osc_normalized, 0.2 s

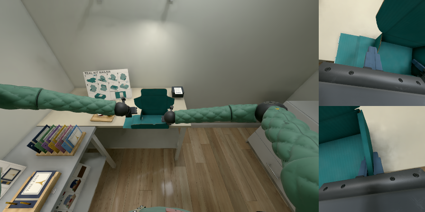R 752 -71 823, 58 0 -82, 1 -100 0, 9. L 748 199 923, 63 -16 -76, -5 -99 16, 0. Base. Head 0 42. Camera 148 1 1541, 74 0 -68, 0 -100 0

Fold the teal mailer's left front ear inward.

[0.000, 0.003, 0.000, 0.000, 0.000, 0.000, 0.92, -0.229, 0.024, -0.019, -0.195, 0.240, -0.083, 0.99, 0.000, 0.000, 0.000, 0.000, 0.000]
